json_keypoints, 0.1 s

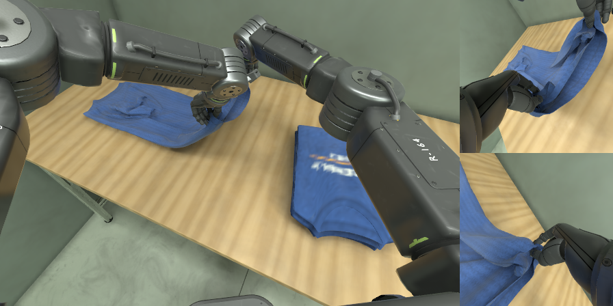R 745 -110 171, 0 0 -100, 99 -10 0, 0, tips 15 41 102, 19 52 107, 2 41 103, -11 40 103, -24 42 92. L 570 -9 172, -2 -10 -99, -79 -61 8, 0, tips 16 -43 101, 18 -53 107, 3 -41 103, -11 -40 103, -24 -43 92. Base. Head -6 52. Camera 131 -8 576, 62 -6 -79, -10 -99 0
{"right": {"points": [744.9, -110.4, 290.9, 735.5, -109.3, 170.9, 755.4, -111.4, 171.0], "thumb": [14.9, 41.4, 101.6], "index": [19.0, 52.2, 106.6], "middle": [1.7, 41.3, 102.7], "ring": [-10.6, 39.9, 102.6], "little": [-23.7, 41.8, 92.0]}, "left": {"points": [571.9, 3.3, 291.5, 562.1, -15.0, 172.9, 577.8, -2.7, 171.3], "thumb": [16.4, -43.0, 100.7], "index": [17.9, -53.1, 106.9], "middle": [3.4, -41.0, 102.6], "ring": [-10.8, -40.2, 102.5], "little": [-23.6, -42.5, 91.7]}, "base": [0.0, 0.0, 0.000], "head": [-0.100, 0.900]}

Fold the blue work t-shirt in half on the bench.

{"right": {"points": [743.9, -112.2, 291.5, 734.5, -111.1, 171.4, 754.4, -113.1, 171.5], "thumb": [19.5, 72.8, 78.4], "index": [15.6, 22.5, 91.9], "middle": [3.7, 35.3, 99.0], "ring": [-10.5, 39.8, 102.5], "little": [-23.6, 41.8, 92.0]}, "left": {"points": [571.1, 1.5, 291.9, 561.4, -16.6, 173.3, 577.1, -4.4, 171.8], "thumb": [19.3, -71.6, 79.3], "index": [16.1, -21.9, 91.7], "middle": [4.1, -34.8, 99.0], "ring": [-10.7, -40.8, 102.4], "little": [-23.5, -43.3, 91.7]}, "base": [5.9, 9.8, 0.000], "head": [-0.098, 0.900]}
